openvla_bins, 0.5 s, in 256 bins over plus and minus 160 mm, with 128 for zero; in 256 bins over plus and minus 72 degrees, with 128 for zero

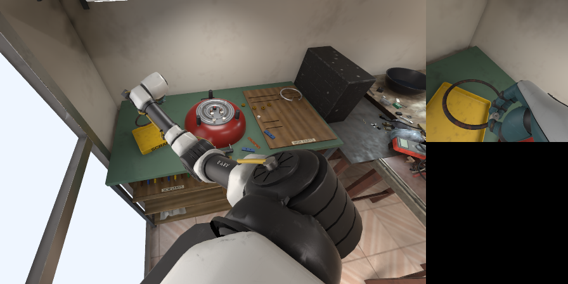R -262 -141 814, -5 64 77, -38 -73 57, 5, tips 15 37 123, 23 57 125, 6 57 125, -10 43 56, -22 42 51. Base. Head -51 51. Camera 732, 0 -63 -78

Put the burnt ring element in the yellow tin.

128 150 156 128 128 128 0 128 128 128 128 128 128 128 128 128 128 128 128 128 128 128 128 128 128 128 128
